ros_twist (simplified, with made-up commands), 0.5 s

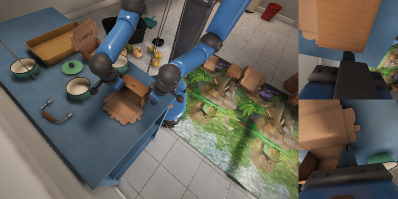R 521 -20 36, -31 -2 -95, 7 -100 0, 4. L 462 151 31, 1 -15 -99, -100 -7 0, 0. Base. Camera 768 309 593, -46 -27 -85, -64 76 10

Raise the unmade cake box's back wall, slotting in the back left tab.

right_twist: {linear: {x: 0.008, y: 0.001, z: 0.032}, angular: {x: 0.03, y: -0.57, z: 0.00}}
right_gripper: {position: 0.000}
left_twist: {linear: {x: 0.000, y: 0.115, z: 0.027}, angular: {x: 0.08, y: 0.01, z: 0.00}}
left_gripper: {position: 0.053}
cmd_vel: {linear: {x: 0.000, y: 0.000}, angular: {z: 0.000}}
